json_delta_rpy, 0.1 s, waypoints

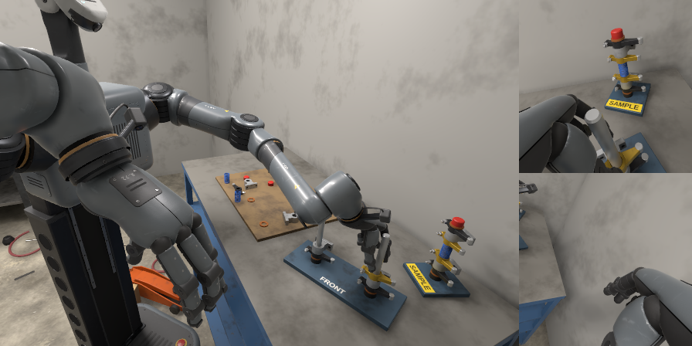R 549 -258 331, 0 0 -100, 100 0 0, 96, tips 17 -13 122, 29 106 123, 6 107 125, -18 107 121. L 781 144 117, 29 -18 -94, -31 -95 9, 22, tips 17 -20 124, 26 -73 125, 6 -44 67, -13 -42 60. Base. Camera 743 -440 586, -38 81 -44, 90 44 3

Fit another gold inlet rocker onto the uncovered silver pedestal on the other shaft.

{"right": {"position": {"x": -0.8, "y": -0.3, "z": 0.3}}, "left": {"position": {"x": 0.1, "y": -0.4, "z": 36.8}, "rotation": {"roll": 0.0, "pitch": -0.1, "yaw": -0.6}, "grip": 0.26, "thumb": {"thumb_x": 0.1, "thumb_y": 0.9, "thumb_z": 0.0}, "index": {"index_x": 0.4, "index_y": -0.9, "index_z": 0.1}, "middle": {"middle_x": 0.0, "middle_y": -0.4, "middle_z": 3.9}, "ring": {"ring_x": -0.1, "ring_y": 1.9, "ring_z": 3.9}}, "base": {"forward": 0.1, "left": 0.0, "turn_left": 0.0}}
